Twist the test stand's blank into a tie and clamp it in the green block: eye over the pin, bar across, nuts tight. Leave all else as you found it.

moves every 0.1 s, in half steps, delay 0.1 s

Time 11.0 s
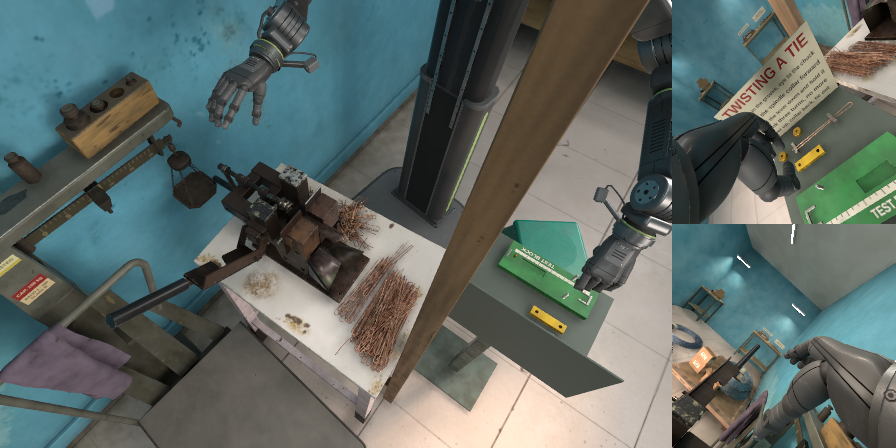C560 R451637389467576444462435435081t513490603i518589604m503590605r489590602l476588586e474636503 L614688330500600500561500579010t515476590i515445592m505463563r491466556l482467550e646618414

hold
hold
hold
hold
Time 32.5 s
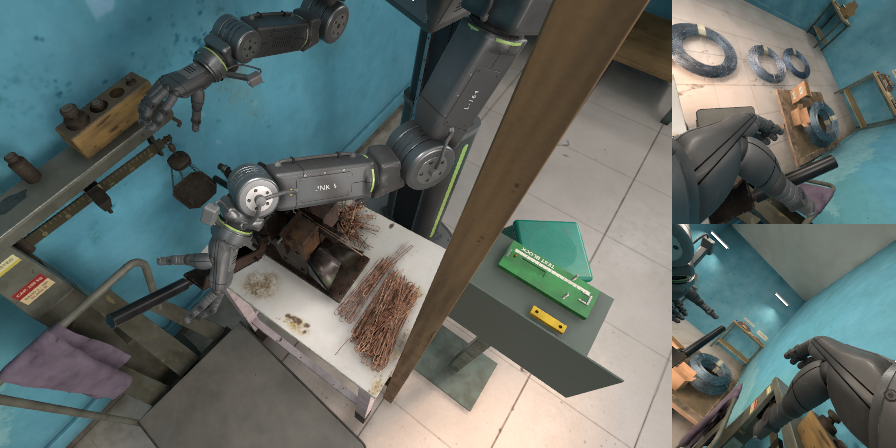C560 R421637386457574448453433443081t513490603i518589604m503590605r489590602l476588586e488647481 L431650312407528476464441572081t513511603i518411604m503411605r489410602l476412586e531638368

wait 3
R502540519506496489500t500505501i500495501m500495500r500495500l500497502e471492539 L480510498t500490501i500508501m500506500r500505500l500503502
R503580538513490475500t500510501i500490501m500489500r500489500l500492504e456486569 L457520492r500511500l501508504
R502614554518486466500t500511501i500487501m500488500r500488500l500491504e446480587 L439528489i500507501m500506501r500505500l500503502
R499624559518486462500t500512500i500488500m500488500r500488500l501491504e450476581 L432530490t500497500i500504500m500506500r500505500l500503502
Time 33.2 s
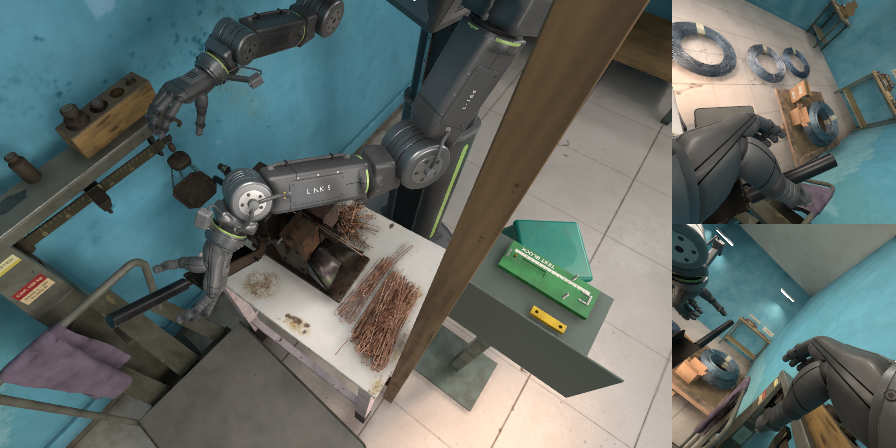C560 R421647390468581451449441437068t513499605i518579606m503580605r490580602l476581589e483645489 L426653311407528476464441572071t513501604i518419605m503416605r489418602l477418589e526635368

R499626559520486461500t500512500i500489500m500488500r500488500l501493502 L432530490t500495500m500502500r500503500l500502501
R501626558520486461500t500511500i500490500m500489500r500489500l500491502 L434530489t500490501i500505500m500503500r500507500l500506502
R504626555520486461500t500505500i500498500m500498500r500494500l500492501 L440526487t500495500m500504500r500504500l500502501e431440482
R503626553520486461500t500501500i500499500m500499500r500499500l500498500 L444522487i500505500m500505500r500505500l500502501e432430475
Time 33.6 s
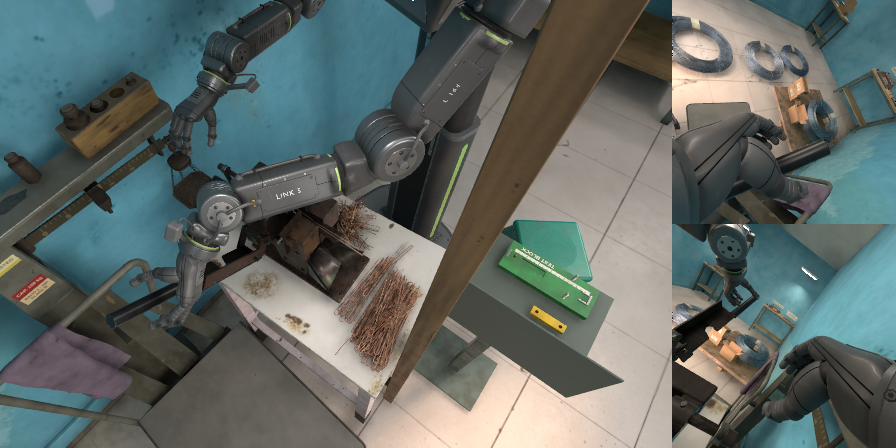C560 R422669400491591459444461427044t513511605i518567606m503568605r490567602l477570592e475640501 L414659309407528476464441572059t513494605i517424605m503421605r489423602l476422590e514628366

R504628549519486463500t500503500i500495500m500495500r500495500l500496500 L449518487m500505500l500503501e430420474
R504630540517488469500t500504500i500495500m500495500 L456514489t500497500i500501500m500501500r500505500l501506501e427410482
R508632523512492477500t500504500i500495500m500495500r500495500l500496500 L473508492t500490500i500503500m500502500r500504500l500506501e443430490
R511634506509496485500t500506500i500494500m500495500r500495500l500496500 Lt500495500i500505500m500505500r500504500l500505500e468456496
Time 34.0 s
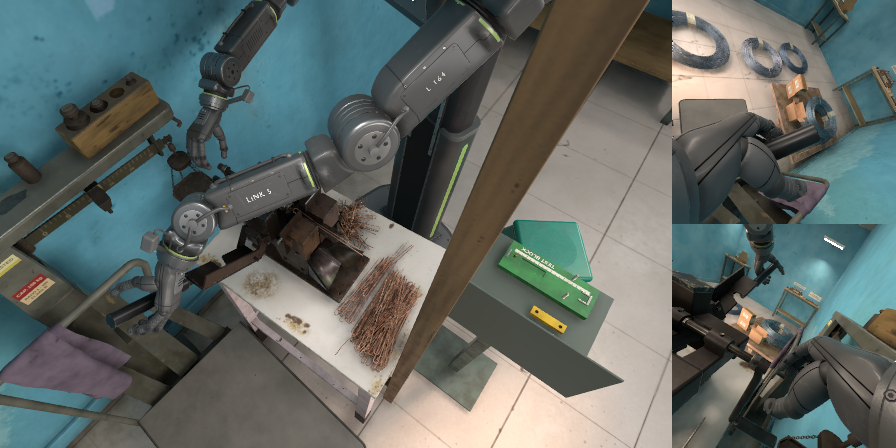C560 R423692407511594468444479420037t513514605i518563606m503564605r490563602l477566592e466636503 L406662307407528476464441572053t513491604i517427605m503425605r489428602l477427592e504615363

R515634489503498492500i500494500m500495500r500495500 Lt500496500r500505500l500499500
R515632480t500504500i500495500m500495500r500496500l500496500 Lt500497500i500505500m500505500r500505500
R509620485t500504500m500496500l500496500e486510417 Li500505500m500505500r500505500
R501600493503500501500t500503499i500497499m500499499r500499500l500496500 Lt500497500i500505500m500505500r500505500
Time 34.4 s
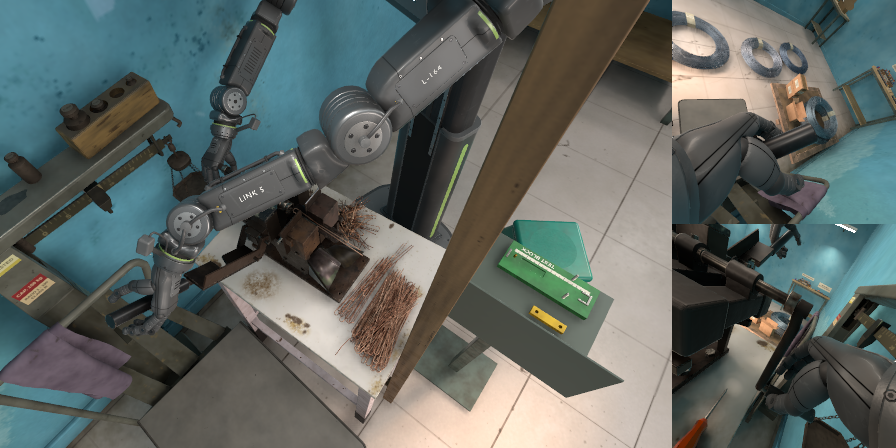C560 R425714405515594469444482419026t513519605i518557606m503558605r490558602l477562592e463637491 L405662306407529476464441572041t513486604i517434605m503431605r489434602l477426592e502613362

R500564500t500509498i500495499m500498499 Lt500497500i500505500m500505500r500505500
R503532501t500501500i500499500m500499500 L502496504501500502500t500497500i500505500m500505500r500505500
R503510501t500505499i500498499m500498500 Lt500497500i500505500m500505500r500505500
Rt500498501i500499501m500499501r500497500l500498500 Lt500497500i500505500m500505500r500505500
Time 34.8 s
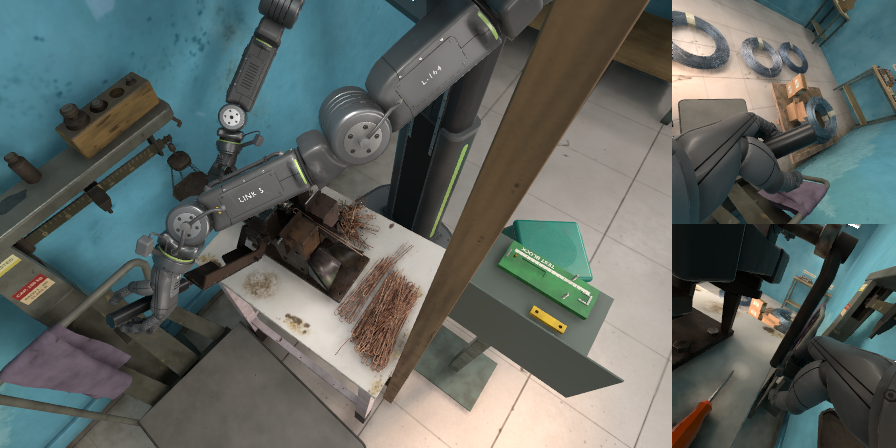C560 R425722405515594470444483419019t513524604i518554605m503556605r490557602l477559592e465639484 L405662306407528477464441572032t513483604i517440605m503437605r489440602l477426592e502613362

Rt500502500i500496500m500496500r500495500l500495500 Lt500496500i500505500m500505500r500505500
Rt500502501m500496501r500495500l500495500 Li500505500m500505500r500505500
Rt500503500i500495500m500495500r500495500l500494500 Lt500496500i500505500m500505500r500505500
Rt500503500i500496500m500495500r500495500l500494500 Lt500496500i500506500m500505500r500505500
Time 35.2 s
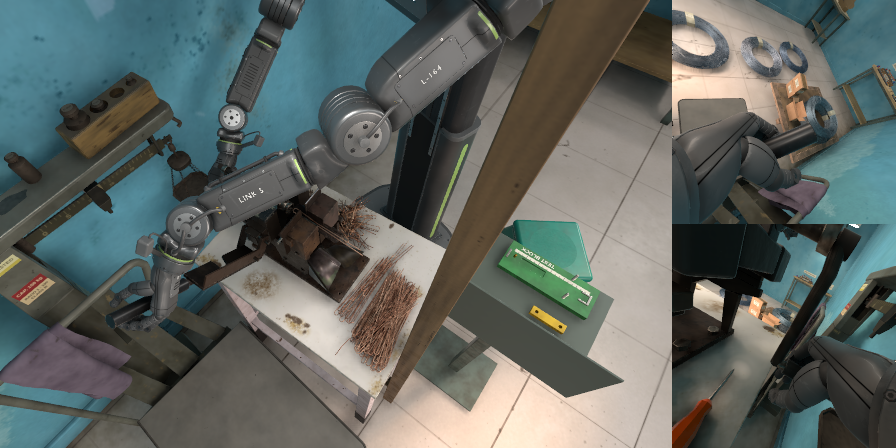C560 R425722405515594470444483419013t513526604i518550605m503552606r490552602l477554592e465639484 L405662306407528477464441572022t513479604i517446605m503444605r489446602l477426592e502613362

Rt500504500i500495500m500494499r500495500l500494500 Lt500496500i500506500m500505500r500505500
Ri500495500m500495500r500494500l500494500 Lt500496500i500506500m500505500r500505500
Rt500504500i500495500m500495500r500494500l500494500 Lt500496500i500506500m500505500r500505500
Rt500504500i500496500m500495500r500495500 Lt500496500i500506500m500505500r500505500
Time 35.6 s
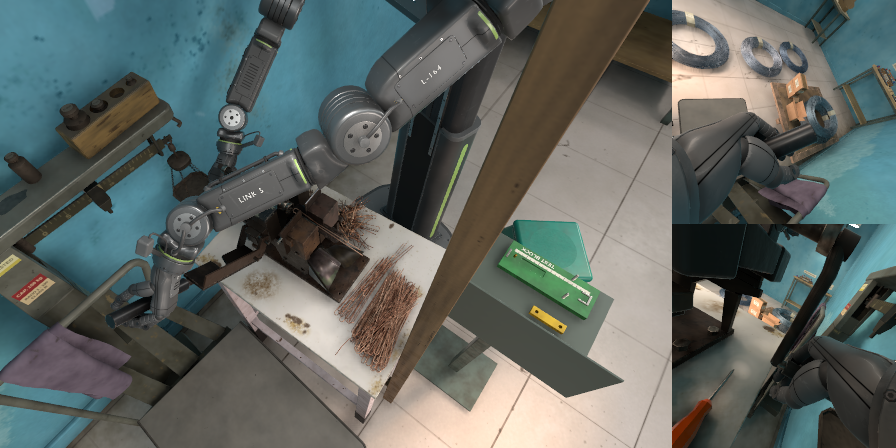C560 R425722405515594470444483419003t513530604i518544606m503546605r490545603l476546592e465639484 L405662306407528477464441572011t513474605i517453606m503450605r489452602l477426592e502613362

Rt500504500 Lt500496500i500506500m500505500r500505500
Rt500504500 Lt500496500m500505500r500504500
Rt499505500 Lt500496500i500503499m500505500
Rt500504499i500496499m500499500 Lt499496500m500504500
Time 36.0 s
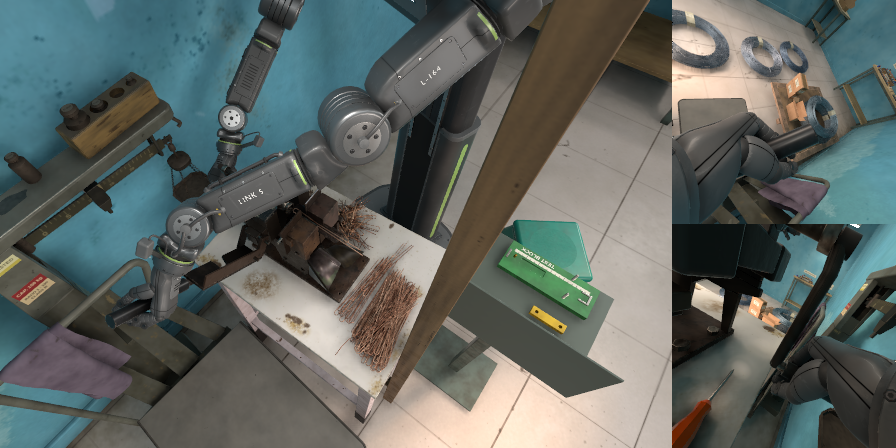C560 R425722404515594470444483419000t513534605i518543606m504542605r490542602l477544592e465639484 L405662306407529477464440572001t513470605i518457606m503456606r489457602l477426592e502613362

R508498499t501510496i499493497m500497499 Lt499495500
R515498494t501508497i499494498 Lt500499500i500503499r500501500l500501500
R521498489t501504499i500497499m500499500 Lt501493497i499509497m500502499r500504500
R527496486t501503499i500497499 Lt502487494i499512495m500503498l500501500
